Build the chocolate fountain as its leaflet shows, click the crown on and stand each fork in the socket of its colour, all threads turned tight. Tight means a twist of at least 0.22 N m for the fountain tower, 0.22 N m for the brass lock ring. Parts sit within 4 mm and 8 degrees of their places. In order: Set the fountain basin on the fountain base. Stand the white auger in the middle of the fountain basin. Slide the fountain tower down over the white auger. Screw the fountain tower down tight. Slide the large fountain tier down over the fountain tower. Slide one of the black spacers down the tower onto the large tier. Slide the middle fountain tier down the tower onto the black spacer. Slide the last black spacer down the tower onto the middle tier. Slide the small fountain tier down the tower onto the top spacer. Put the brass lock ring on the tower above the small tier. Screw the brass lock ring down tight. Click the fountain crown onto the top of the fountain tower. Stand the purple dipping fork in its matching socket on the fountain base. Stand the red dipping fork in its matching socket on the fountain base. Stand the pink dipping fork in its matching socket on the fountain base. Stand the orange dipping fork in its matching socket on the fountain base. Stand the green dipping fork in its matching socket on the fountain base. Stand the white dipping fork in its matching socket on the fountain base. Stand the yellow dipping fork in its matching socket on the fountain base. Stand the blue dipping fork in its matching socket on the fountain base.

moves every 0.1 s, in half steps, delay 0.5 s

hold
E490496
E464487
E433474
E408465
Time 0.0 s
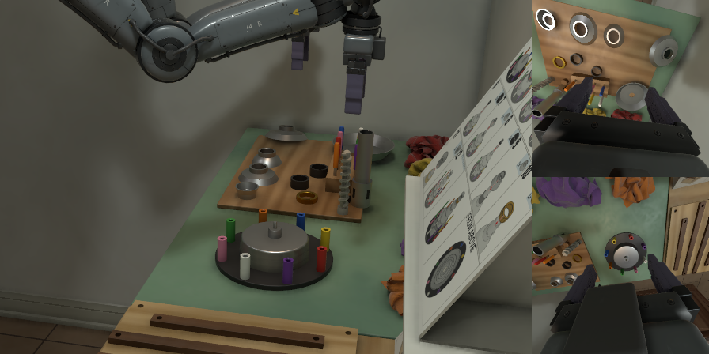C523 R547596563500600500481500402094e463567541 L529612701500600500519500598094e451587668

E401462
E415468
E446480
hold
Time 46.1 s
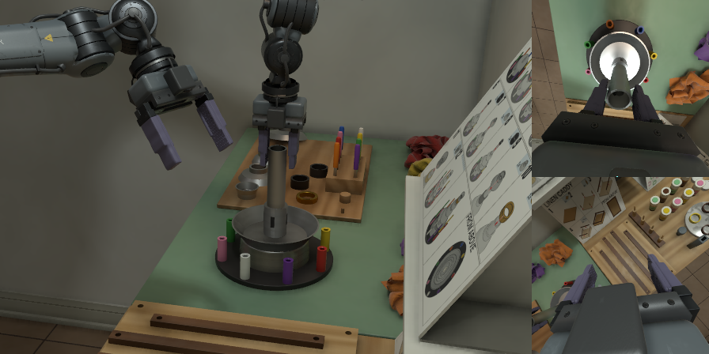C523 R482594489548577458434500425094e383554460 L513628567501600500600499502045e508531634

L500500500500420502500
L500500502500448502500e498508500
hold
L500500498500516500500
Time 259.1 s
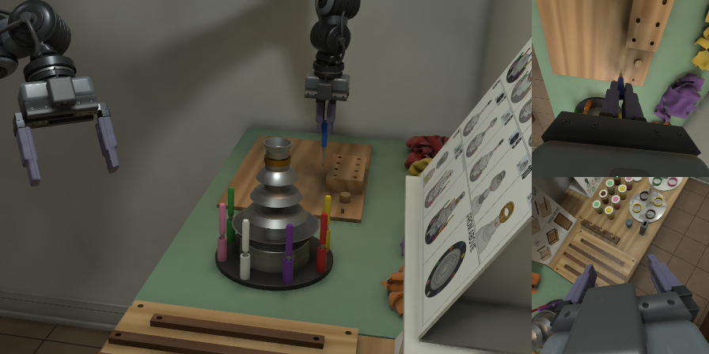C523 R442594469531577443412500452094e339555477 L539634627500600500596500473012e519518681

L477516429
L486520462
L495520485
L498514496
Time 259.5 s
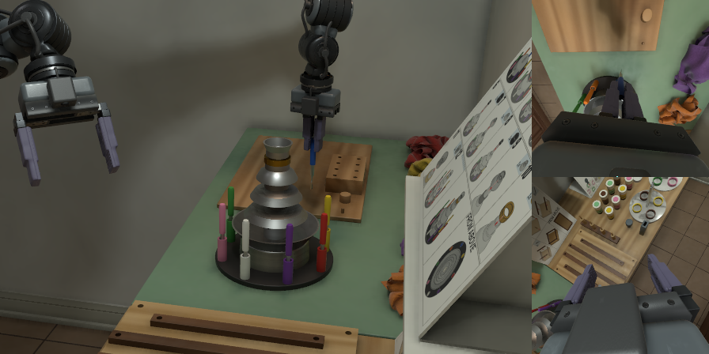C523 R442594469531577443412500452094e339555477 L530635601500600500591500459012e527522660

hold
hold
hold
hold
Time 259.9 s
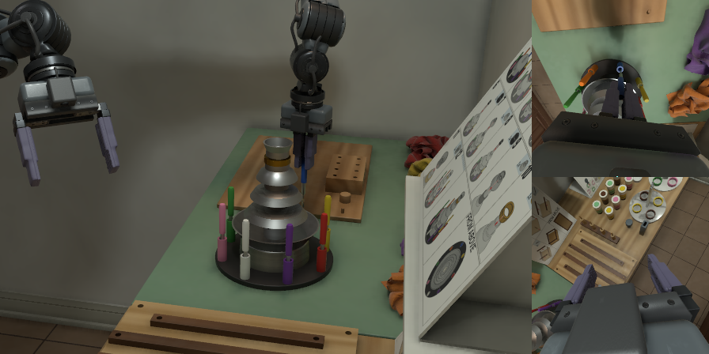C523 R442594469531577443412500452094e339555477 L527640590500600500590500457012e529526649

L500502500
L500506500
L499510498
L499510498
L500510500
L500510500
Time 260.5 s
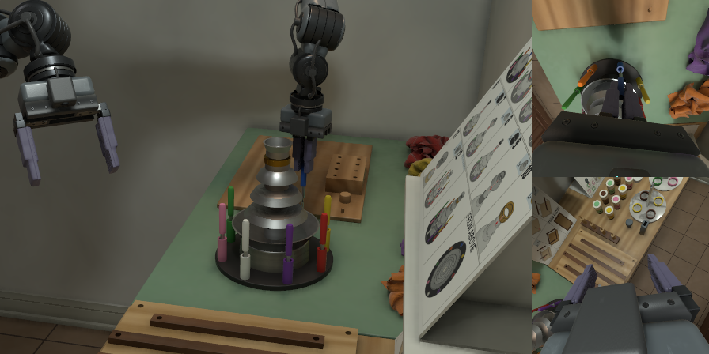C523 R442594469531577444412500452094e339555477 L527640590500600500590500457012e528526649

L500508500
hold
hold
L500500500
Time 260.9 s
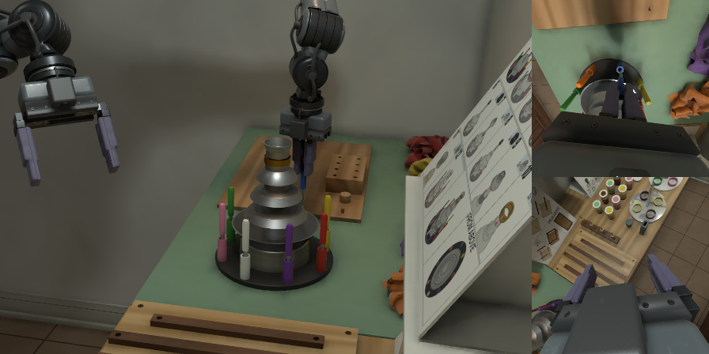C523 R442594469531577444412500452094e339555477 L527642590500600500590500457012e528527649

hold
L500508500
L500522500
L500534500
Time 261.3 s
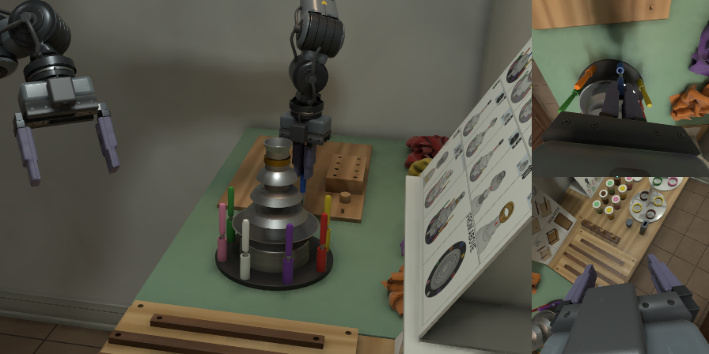C523 R442594469531577444412500452094e339555477 L527644590500600500590500457012e528528648

L500540500
L500534500
L500524500
L500514500
hold
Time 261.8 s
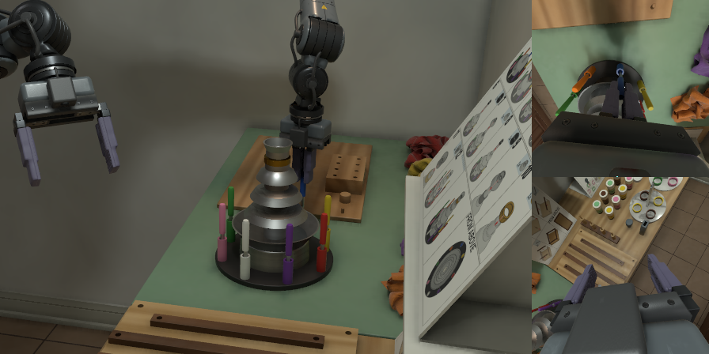C523 R442594469531577444412500452094e339555477 L527648590500600500590500457012e528531647

hold
hold
L500500500500502500517
hold
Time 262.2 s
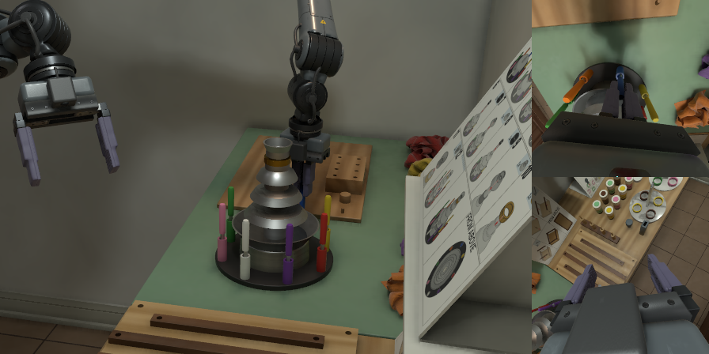C523 R442594469531577443412500452094e339555477 L527654590500600500590500457012e527534645

L500500500500500500500
hold
hold
hold
hold
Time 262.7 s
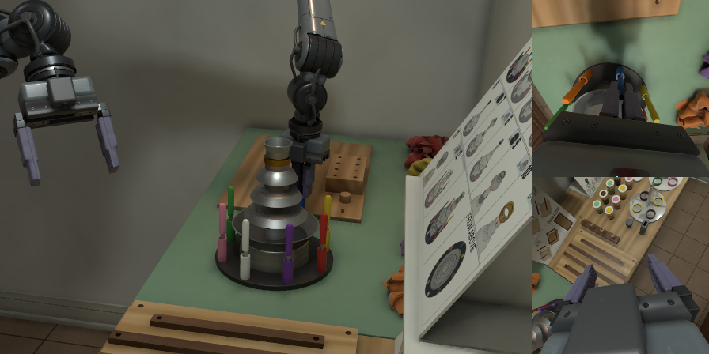C523 R442594469531577444412500452094e339555477 L527654590500600500590500456012e527535645

hold
L500480500e505484502
L500460500e508472507
L499452503
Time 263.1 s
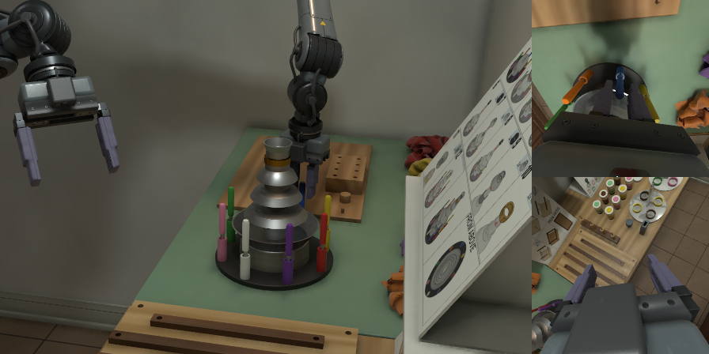C523 R442594469531577444412500452094e339555477 L527654590500600500590500456029e527535645

L491452509
L475450527
L459448548500500500522
L440448566
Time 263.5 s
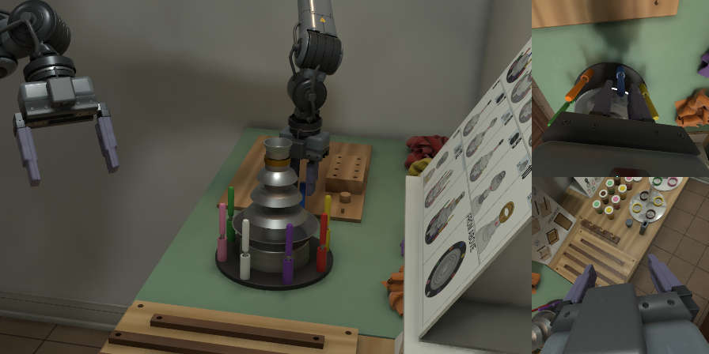C523 R442594469531577444412500452094e339555477 L527651590500600500590500456029e527533645

L430448575501500502540e482470579
L424452582501500502540e475472583
L424456582500500500536e468476586
L430462575
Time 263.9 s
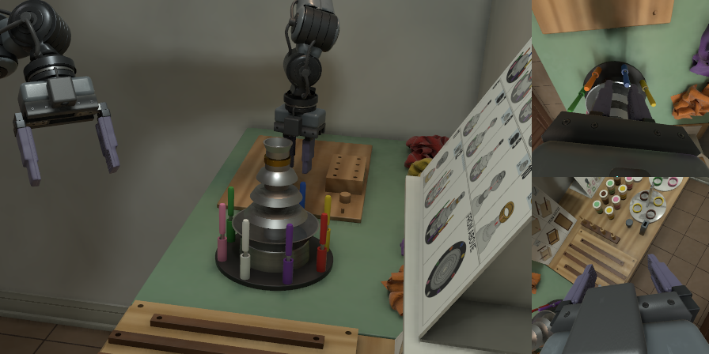C523 R442594469531577444412500452094e339555477 L521638596500600500590499456029e528525656

L441468563
L456478547
L472486529
L487494515
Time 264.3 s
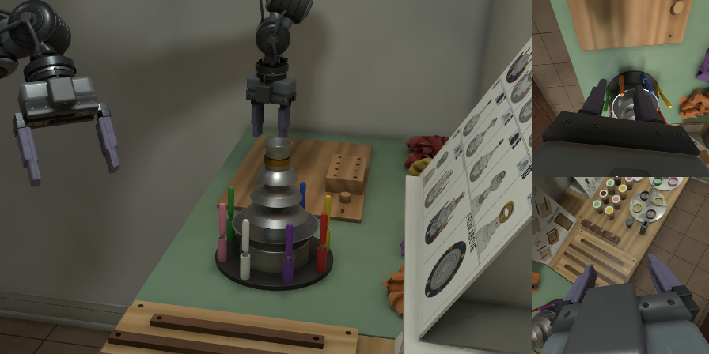C523 R442594469531577444412500452094e339556477 L505627614500600500590499456063e522519675

hold
hold
hold
hold
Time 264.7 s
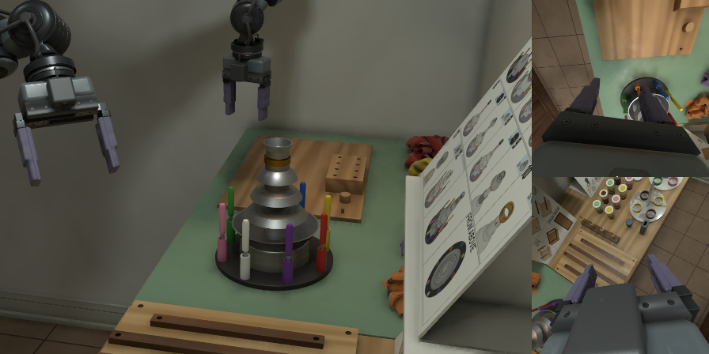C523 R442594469531577444412500452094e339556477 L495621624500600500590499456070e515517687

hold
hold
hold
hold
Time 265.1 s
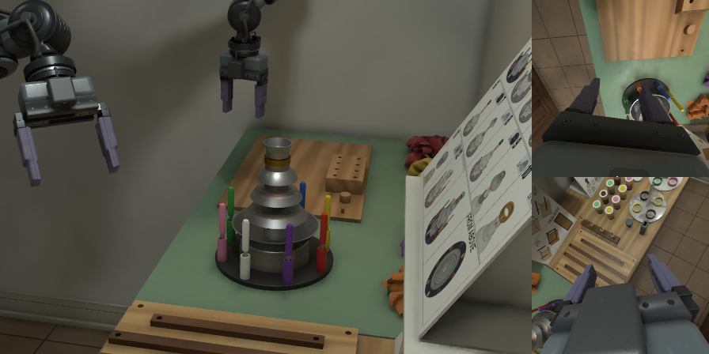C523 R442594469531577444412500452094e339556477 L495621625500600500590500456070e514517688

hold
hold
hold
hold
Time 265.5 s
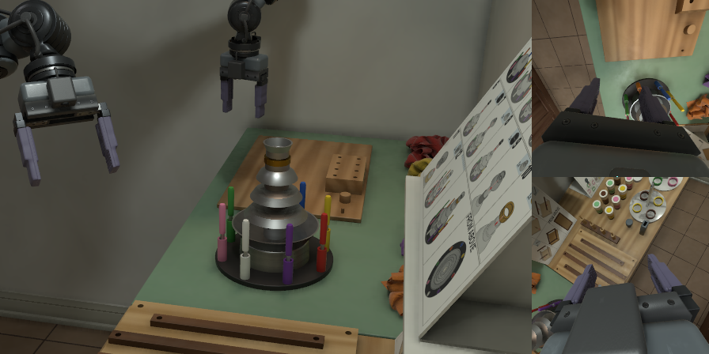C523 R442594469531577444412500452094e339556477 L495621625500600500590500456070e514517688

hold
hold
hold
hold
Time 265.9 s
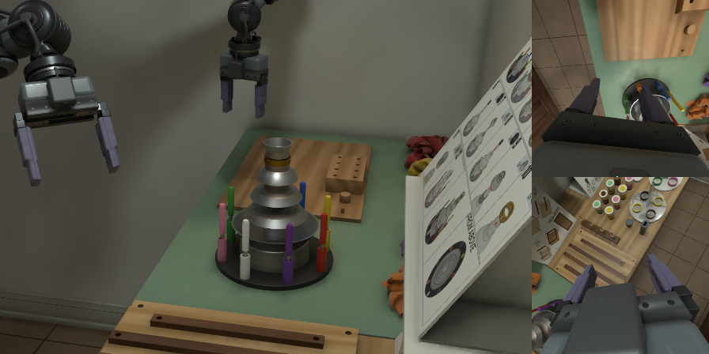C523 R442594469531577444412500452094e339556477 L495621625500600500590500456070e514517688

done
